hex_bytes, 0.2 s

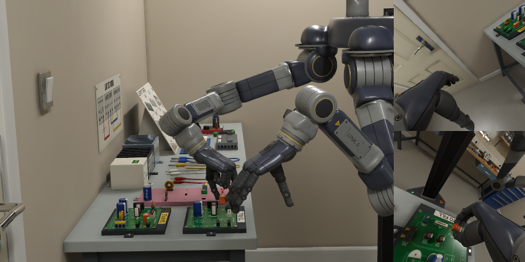R 54 462 1699, 2 100 0, 97 -2 -24, 12, tips 15 34 124, 23 61 125, 6 60 125, -10 42 56, -22 41 51. L 124 383 1335, 0 100 0, 99 0 13, 96, tips 15 12 123, 21 -106 124, 4 -106 125, -13 -107 122, -28 -104 102. Base. Camera 1339, -1 17 99, 100 3 0

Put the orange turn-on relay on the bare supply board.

7A582C843808806679FFF800800800800800800800800800800800800800800800800800800800800800000800800800800800800800800800800800800800800800800800800
